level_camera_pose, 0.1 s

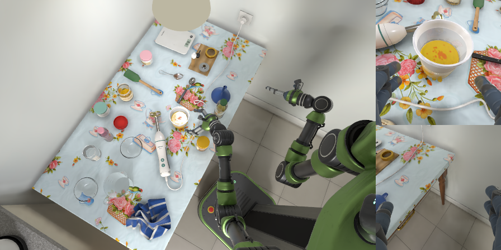R 519 1059 552, -13 63 77, 99 0 17, 126, tips 0 -75 146, 12 74 147, -12 74 147. L 60 1160 393, -70 66 28, 32 -5 94, 105, tips 0 62 146, 12 -61 147, -12 -60 147. Base. Camera 1264, 3 95 30, 100 -3 0
R630765388487563577599500517126t500500500i500500500m500500500 L515790348430566528532495594105t500500500i500500500m500500500 B500500500

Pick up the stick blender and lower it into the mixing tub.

L512783343432564536542495590105
